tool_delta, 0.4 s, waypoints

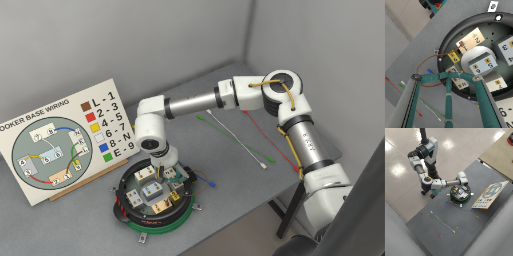R -32 1021 637, 24 96 12, -82 13 56, 2, tips 0 -9 199, 4 2 199, -8 4 199. Base. Camera 1127, 1 77 64, 100 -1 0

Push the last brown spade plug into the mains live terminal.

R499500501500500500514t500493500i509505501m494503500 B500500500
